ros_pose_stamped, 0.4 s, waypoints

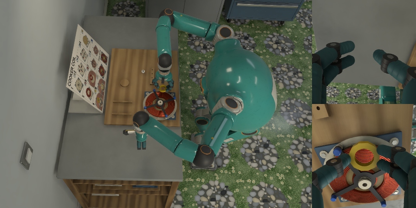R 389 0 89, -2 1 -100, -100 6 2, 36, tips 0 -28 145, 12 26 147, -12 26 146. L 471 369 145, -1 0 -100, 12 -99 0, 26, tips 0 22 145, 12 -21 146, -12 -21 146. Base. Camera 410 985 1552, 0 -51 -86, -100 -8 4
right_pose: {position: {x: 0.3888, y: -0.0002, z: 0.0892}, orientation: {x: 0.685, y: -0.729, z: -0.007, w: 0.004}}
right_gripper: {position: 0.0363}
right_thumb: {thumb_x: 0.0000, thumb_y: -0.0276, thumb_z: 0.1454}
right_index: {index_x: 0.0115, index_y: 0.0257, index_z: 0.1465}
right_middle: {middle_x: -0.0115, middle_y: 0.0260, middle_z: 0.1465}
left_pose: {position: {x: 0.4714, y: 0.3687, z: 0.1446}, orientation: {x: 0.998, y: 0.061, z: -0.003, w: 0.001}}
left_gripper: {position: 0.0255}
left_thumb: {thumb_x: 0.0000, thumb_y: 0.0217, thumb_z: 0.1453}
left_index: {index_x: 0.0115, index_y: -0.0210, index_z: 0.1465}
left_middle: {middle_x: -0.0115, middle_y: -0.0208, middle_z: 0.1463}
base: {forward: 0.0000, left: 0.0000, turn_left: 0.000}

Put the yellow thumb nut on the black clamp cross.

right_pose: {position: {x: 0.3950, y: 0.0604, z: 0.0884}, orientation: {x: 0.865, y: -0.501, z: -0.006, w: -0.001}}
right_gripper: {position: 0.0215}
right_thumb: {thumb_x: 0.0000, thumb_y: -0.0153, thumb_z: 0.1417}
right_index: {index_x: 0.0115, index_y: 0.0171, index_z: 0.1447}
right_middle: {middle_x: -0.0115, middle_y: 0.0165, middle_z: 0.1440}
left_pose: {position: {x: 0.4713, y: 0.3688, z: 0.1449}, orientation: {x: 0.998, y: 0.061, z: -0.004, w: 0.001}}
left_gripper: {position: 0.0253}
left_thumb: {thumb_x: 0.0000, thumb_y: 0.0218, thumb_z: 0.1453}
left_index: {index_x: 0.0115, index_y: -0.0207, index_z: 0.1464}
left_middle: {middle_x: -0.0115, middle_y: -0.0208, middle_z: 0.1462}
base: {forward: 0.0001, left: 0.0000, turn_left: 0.000}
